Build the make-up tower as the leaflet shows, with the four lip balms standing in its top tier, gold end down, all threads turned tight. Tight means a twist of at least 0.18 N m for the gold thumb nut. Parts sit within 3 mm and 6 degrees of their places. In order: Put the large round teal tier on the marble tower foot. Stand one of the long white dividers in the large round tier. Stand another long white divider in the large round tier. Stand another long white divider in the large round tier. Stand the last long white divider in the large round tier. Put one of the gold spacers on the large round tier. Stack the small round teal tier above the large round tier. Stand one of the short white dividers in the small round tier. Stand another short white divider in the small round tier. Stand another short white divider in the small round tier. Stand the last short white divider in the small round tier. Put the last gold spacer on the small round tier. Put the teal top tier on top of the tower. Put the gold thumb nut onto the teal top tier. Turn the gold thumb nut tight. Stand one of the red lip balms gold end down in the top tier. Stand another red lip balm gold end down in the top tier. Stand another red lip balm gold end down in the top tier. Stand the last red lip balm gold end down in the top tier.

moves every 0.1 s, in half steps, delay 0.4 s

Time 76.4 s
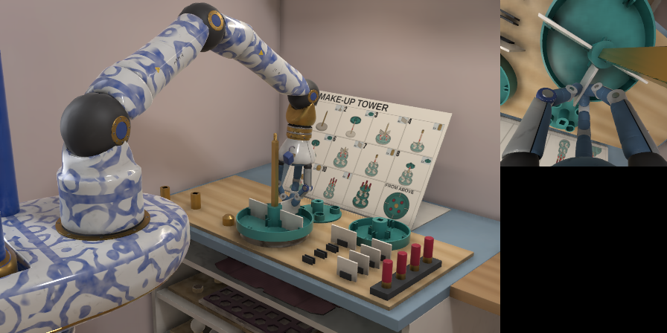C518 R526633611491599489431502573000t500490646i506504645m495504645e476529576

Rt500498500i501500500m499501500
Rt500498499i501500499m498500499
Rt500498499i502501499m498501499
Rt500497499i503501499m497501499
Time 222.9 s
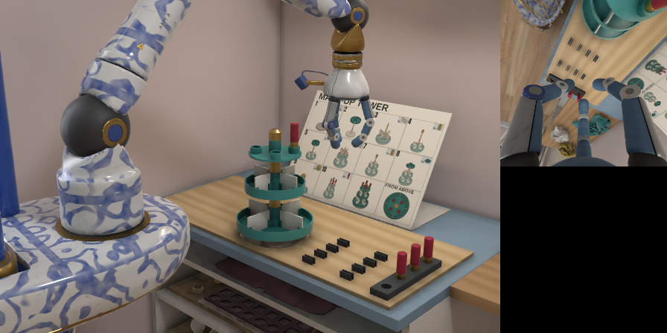C518 R550586568500600499568501573034t500475646i521512646m478512646e477497545

R551572434500492498500
R551572436500494498500
R545572442500496498500
R536570450
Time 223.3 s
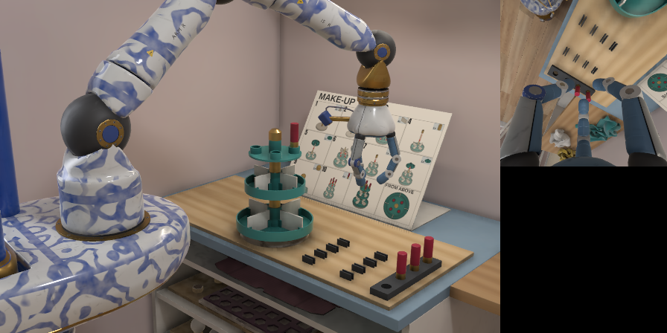C518 R561601555500600499565501576034t500475646i521512646m478512646e488504543

R524556468500498498500
R512538484
R502520494
R500506498
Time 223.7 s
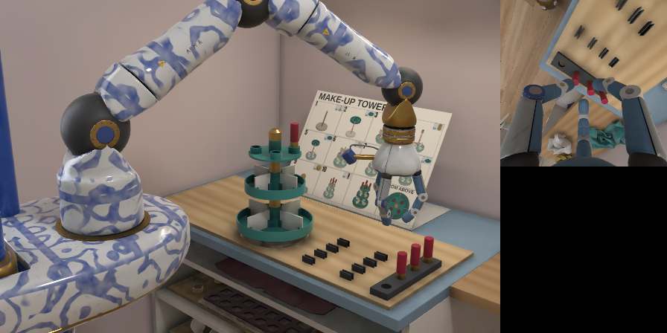C518 R571617541500600499561501579034t500475646i521512646m478512646e500514538

hold
hold
hold
R500508500
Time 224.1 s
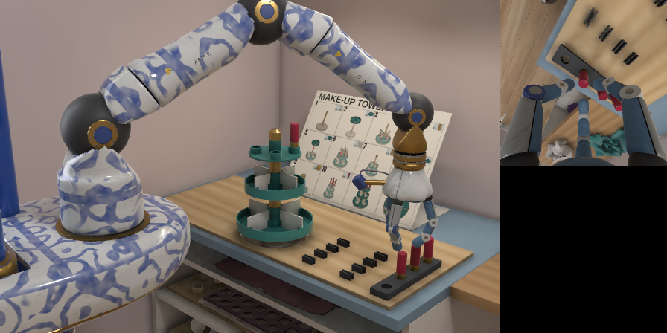C518 R575626537501600499560500580034t500475646i521512646m478512646e505520536

R500518500
R500528500
R500530500e508518506
R500528500e508518506
R498522500e508514504
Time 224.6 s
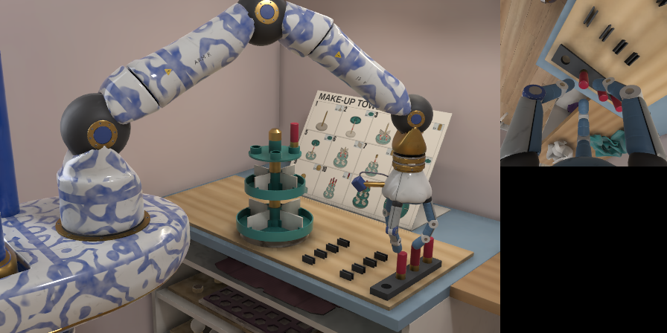C518 R575627537501600499561500580034t500475646i521512646m478512646e505520536

Re504506500
R500502500
hold
Rt500502500i498499500m502499500
